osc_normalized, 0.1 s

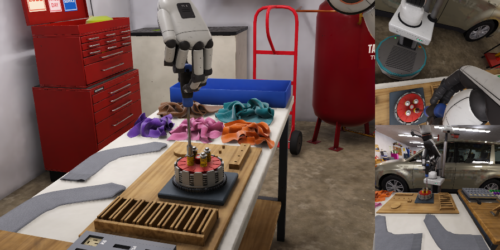R 634 170 305, 30 -12 -95, -87 37 -32, 24, tips 22 45 176, 34 91 178, 9 90 178, -14 60 80, -31 60 72. Base. Camera 11 933 506, 61 -74 -30, -78 -63 -4

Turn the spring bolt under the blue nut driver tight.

[0.000, 0.000, 0.000, -0.006, -0.007, 0.028, 0.86, 0.000, -0.056, 0.013, 0.000, 0.028, 0.011, 0.006, 0.031, 0.012, 0.000, 0.000, 0.000, 0.000, 0.000, 0.000, 0.000, 0.000, 0.000]
